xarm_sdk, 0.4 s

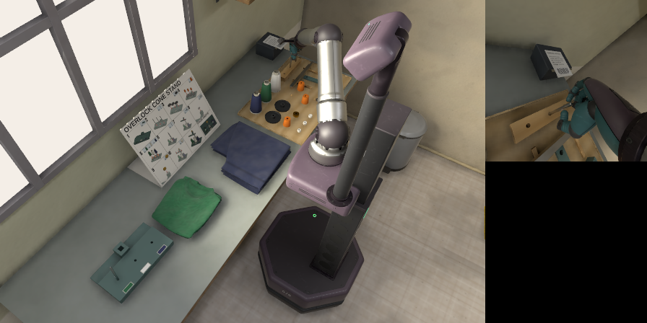R 506 -563 105, 4 -5 -100, 62 -78 7, 11, tips 18 29 106, 17 65 108, 7 44 74, -10 40 66, -21 39 59. Base. Camera -175 949 1363, 33 -51 -79, -84 -55 1
arm.set_servo_cartesian([505.6, -562.9, 104.7, 176.3, 0.2, 38.3])
arm.set_gripper_position(94)
arm.move_thumb(17.6, 28.9, 106.2)
arm.move_index(17.5, 65.3, 107.7)
arm.move_middle(6.6, 43.7, 73.9)
arm.move_ring(-9.7, 39.8, 66.0)
arm.move_little(-21.1, 38.7, 59.5)
base.move(0.0, 0.0, 0.0)

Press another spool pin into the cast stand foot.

arm.set_servo_cartesian([505.7, -563.0, 104.5, 176.2, 0.2, 38.3])
arm.set_gripper_position(27)
arm.move_thumb(17.6, 33.9, 106.2)
arm.move_index(18.4, 60.3, 107.7)
arm.move_middle(6.6, 43.3, 73.3)
arm.move_ring(-9.8, 39.7, 66.1)
arm.move_little(-20.8, 39.5, 58.9)
